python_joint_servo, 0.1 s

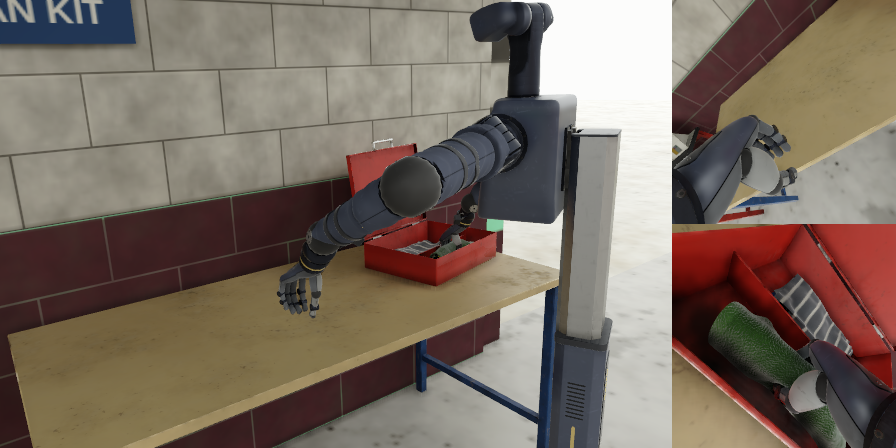R joints 46 79 -97 85 53 -18 40, 389 -544 44, -20 -7 -98, 98 -9 -20, 5, tips 18 40 122, 21 61 124, 4 60 124, -13 69 121, -28 78 109. L joints 49 88 -79 116 62 -28 18, 431 372 195, -1 1 -100, -92 39 1, 24, tips 15 -27 124, 21 -66 125, 4 -66 125, -12 -67 121, -28 -69 109. Torso joints 873. Base. Camera -227 1323 697, 50 -83 -25, -86 -50 -4
right.servo_j([0.808, 1.384, -1.687, 1.476, 0.926, -0.319, 0.696])
right.gripper.move(0.005)
right.move_thumb(0.018, 0.040, 0.122)
right.move_index(0.021, 0.061, 0.124)
right.move_middle(0.004, 0.060, 0.124)
right.move_ring(-0.013, 0.069, 0.121)
right.move_little(-0.028, 0.078, 0.109)
left.servo_j([0.853, 1.528, -1.387, 2.021, 1.086, -0.487, 0.309])
left.gripper.move(0.024)
left.move_thumb(0.015, -0.027, 0.124)
left.move_index(0.021, -0.066, 0.125)
left.move_middle(0.004, -0.066, 0.125)
left.move_ring(-0.012, -0.067, 0.121)
left.move_little(-0.028, -0.069, 0.109)
torso.move(0.873)
base.move(0.000, 0.000, 0.000)

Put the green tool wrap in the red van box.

right.servo_j([0.812, 1.381, -1.692, 1.468, 0.958, -0.311, 0.674])
right.gripper.move(0.000)
right.move_thumb(0.017, 0.051, 0.117)
right.move_index(0.021, 0.054, 0.122)
right.move_middle(0.004, 0.059, 0.123)
right.move_ring(-0.012, 0.068, 0.121)
right.move_little(-0.028, 0.077, 0.109)
left.servo_j([0.853, 1.530, -1.387, 2.020, 1.087, -0.485, 0.308])
left.move_index(0.021, -0.067, 0.125)
